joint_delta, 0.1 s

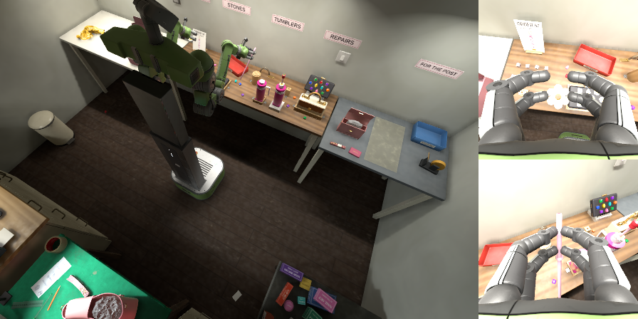R joints -12 -13 71 70 124 91 -90, 660 -200 1211, 79 -32 -52, -38 -93 0, 2, tips 19 -7 146, 18 11 146, -18 10 146, -18 -8 146. L joints 14 -19 86 60 36 -99 114, 626 313 1192, 70 9 -71, 12 -99 0, 23, tips 18 20 131, 18 -19 131, -18 -23 131, -18 23 132. Torso joints 823. Base. Camera -609 -801 2202, 42 22 -88, 50 -87 1

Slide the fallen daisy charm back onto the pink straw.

R498500500499497501501498t500517491i500473485m500476487r500521489 L502500500500502500499499t500500500i500500500m500530480r500470481 B498488455
